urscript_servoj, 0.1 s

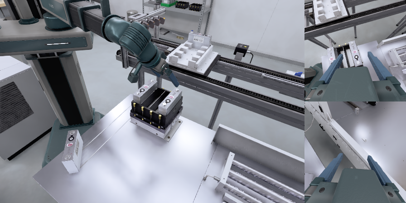R joints 0 21 21 0 -45 0, 660 -168 346, 71 0 -71, 1 -100 0, 80. L joints 30 68 107 -37 -91 92, 469 584 325, -33 51 -79, 84 54 0, 80. Torso joints 741. Camera 983 409 690, -73 17 -67, 21 98 2
servoj([-0.0016, 0.021, 0.021, 0.0058, -0.7864, -0.0084]) # right
rq_move(0) # right
servoj([0.5319, 0.068, 0.107, -0.6518, -1.5930, 1.6031]) # left
rq_move(0) # left
set_torso([0.741])

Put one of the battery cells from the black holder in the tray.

servoj([-0.0019, 0.021, 0.021, 0.0049, -0.7865, -0.0076]) # right
servoj([0.5742, 0.076, 0.114, -0.6862, -1.6499, 1.6711]) # left
